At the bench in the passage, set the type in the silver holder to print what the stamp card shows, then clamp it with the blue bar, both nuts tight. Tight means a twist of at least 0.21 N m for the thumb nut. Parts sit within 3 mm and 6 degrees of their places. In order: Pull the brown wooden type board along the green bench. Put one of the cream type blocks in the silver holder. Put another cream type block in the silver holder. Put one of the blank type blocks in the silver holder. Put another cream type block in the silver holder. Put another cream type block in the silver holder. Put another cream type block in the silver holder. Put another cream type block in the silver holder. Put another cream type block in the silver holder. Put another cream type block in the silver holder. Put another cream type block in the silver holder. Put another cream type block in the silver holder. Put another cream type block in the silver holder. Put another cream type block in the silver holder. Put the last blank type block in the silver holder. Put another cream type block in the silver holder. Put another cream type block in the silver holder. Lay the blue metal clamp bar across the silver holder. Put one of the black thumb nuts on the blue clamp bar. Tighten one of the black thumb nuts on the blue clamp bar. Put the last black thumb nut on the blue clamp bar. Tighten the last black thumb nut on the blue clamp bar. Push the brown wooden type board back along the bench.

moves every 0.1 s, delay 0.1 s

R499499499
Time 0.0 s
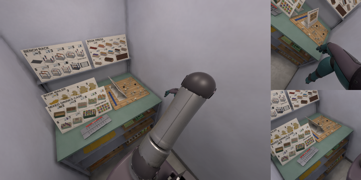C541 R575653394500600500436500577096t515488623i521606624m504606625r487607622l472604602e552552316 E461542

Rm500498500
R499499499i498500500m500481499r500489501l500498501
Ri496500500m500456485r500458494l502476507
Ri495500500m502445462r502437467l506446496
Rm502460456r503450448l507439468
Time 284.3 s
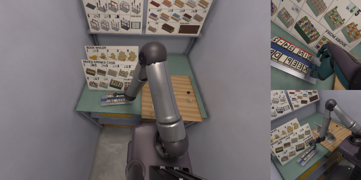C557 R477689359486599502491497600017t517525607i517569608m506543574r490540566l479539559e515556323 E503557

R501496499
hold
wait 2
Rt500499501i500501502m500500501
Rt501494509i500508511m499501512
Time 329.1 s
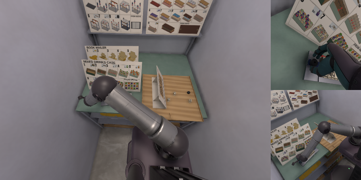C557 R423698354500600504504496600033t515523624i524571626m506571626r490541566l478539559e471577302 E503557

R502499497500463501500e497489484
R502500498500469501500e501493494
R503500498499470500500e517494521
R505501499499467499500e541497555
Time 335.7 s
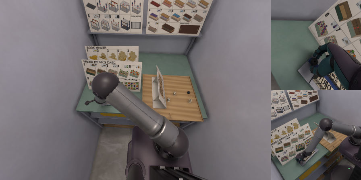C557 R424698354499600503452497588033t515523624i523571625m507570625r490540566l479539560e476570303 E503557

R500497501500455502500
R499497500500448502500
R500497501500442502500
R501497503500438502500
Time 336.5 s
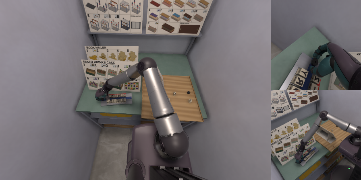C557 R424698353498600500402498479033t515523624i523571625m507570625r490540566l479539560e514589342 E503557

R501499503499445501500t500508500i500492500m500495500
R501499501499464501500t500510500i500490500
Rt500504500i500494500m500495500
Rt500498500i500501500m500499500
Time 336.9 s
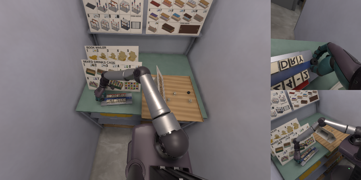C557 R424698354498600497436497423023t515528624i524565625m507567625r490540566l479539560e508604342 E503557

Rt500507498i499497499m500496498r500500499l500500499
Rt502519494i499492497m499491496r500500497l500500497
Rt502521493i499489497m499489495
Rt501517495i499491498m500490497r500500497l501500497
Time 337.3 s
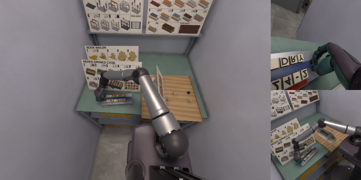C557 R424698354498600497439496421021t515530624i524565625m506566625r490540565l479539559e507606342 E503557

R500498499500508500500m500490497r500500497l501501498
R500498498500528500500t502517494i498491497l501501498
R501498498500547500500t502519494r500500497l500500498
R501498498500559500500l500500498
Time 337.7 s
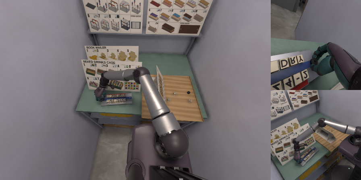C557 R424698354498600497431496428020t515530624i524564625m506565625r490540561l479540555e510603343 E503557

R501499498500563500500t501520493m500490496r500501497l500500498
R500499497501564500500t502523492i498489497m500489495l500501498
R500499497501564500500t503525490i498488496m500488494r500501498l500501498
R500499497501564500500r500501498
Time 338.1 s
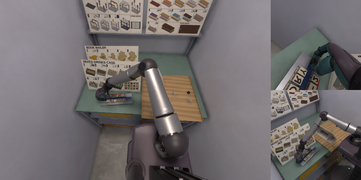C557 R423698353497600499400497493019t515530624i523563625m506565625r490541558l479540553e514587341 E503557

R500499498501561500500l500501499e426460440
R501499499501553500500t504525491m499487495r500501499
R501499499501545499500
R501499499501540499500
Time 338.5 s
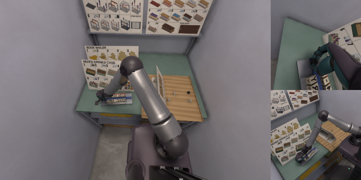C557 R424698353497600501421497562019t514531623i523563625m506566625r490542556l478542551e493572324 E503557

R500498500502536499500e441500428
R499498500502532500500e459505448
R499498500501530500500e481507478
R500498500500530500500e498508505
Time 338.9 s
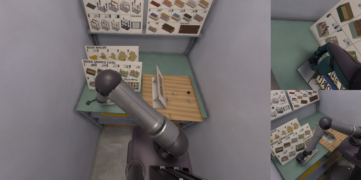C557 R424698354498600503456497590019t515531624i523564625m505565625r490542556l478542551e475571302 E503557

R500498500500538500500
R500498501500549499500
R500498500500558499500
R500499499499562499500
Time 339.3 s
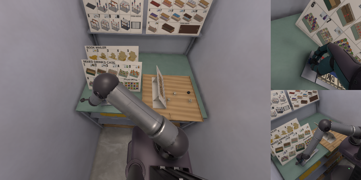C557 R423698354499600504500496600019t515530624i523563625m505564625r490542556l478542551e473575303 E503557

R500499499499564500500
R500499499499563500500
R501499498499548500500
R501499498499527500500
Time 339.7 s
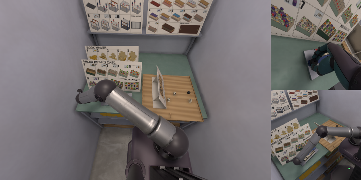C557 R423698354502600503569497572019t515531624i523564625m505565625r490542556l478542551e469590306 E503557

hold
R501498498500502500500
hold
Rt501522492i498488497m500489496r500501500
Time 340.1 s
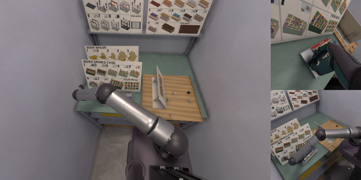C557 R423698354503600502584497554019t516531624i523564625m505565625r490542556l478542551e468597308 E503557

Rt500510497i499495498m500495498
Rt500499500i500500499m500501500r500499500
Rt500497500i500502500m500502500r500499500
Rt500496500i500504500m500504500
Rt500496500
Rt500497500i500502500
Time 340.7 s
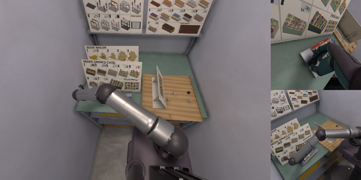C557 R423698354503600502584497554025t516528624i524567625m505568625r490542556l478542551e468597308 E503557

hold
R501499500500499500500
R501499500500485500500t500498500r500498502l500500502
R502499500501464500500t499498500m501500500r500499506l501498505e504467492
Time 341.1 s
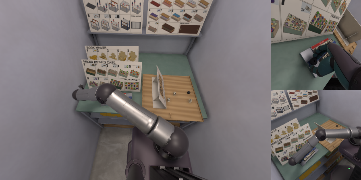C557 R423698354503600502584497555030t516525624i524570625m505570625r490542556l478542551e468597308 E503557

R502499499501446500500i500501500r500500505l500499503
R502498498501438500500m501501500r500500503l501498505
R502498498500436500500r500500502l500499504e514456492
R502499498500436500500l501499503
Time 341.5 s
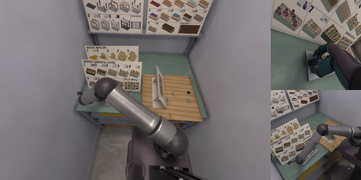C557 R423698355501600504536496593032t515523624i524570625m506570625r491541562l479540557e470583306 E503557

R503499497500443500500r500500502l500500502
R503500496500453500500r500500502e505481490
R502499497500462500500e502489492
R502500497499465500500r500500502e513492511
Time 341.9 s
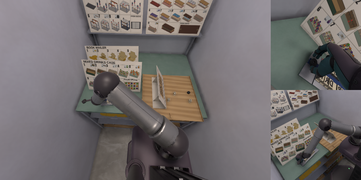C557 R423698354499600504471496596033t515523624i524570625m507571625r491541564l479539559e474572303 E503557

R503500497499464500500e535496543
R504500499499461500500
R502498501500458501500
R500498500500451501500
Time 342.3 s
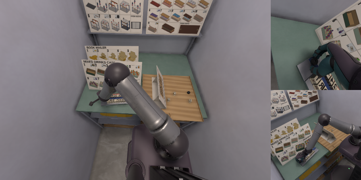C557 R424699353499600502432498574033t515523624i524570625m507571625r491540566l479539560e483570313 E503557

R500498500500444502500
R501497502500439502500
R502496504500437502500e563553549
R501496505500437502500e539555533
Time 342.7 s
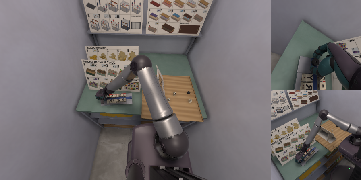C557 R424699353498600501401498515033t515523624i524570625m507571625r491540566l479539560e506579335 E503557

R500497503499437502500e513556520
R500498503499437502500
R501499502499439501500t500503501i500496500m500495500
R501498501499456501500t500509501i500491500
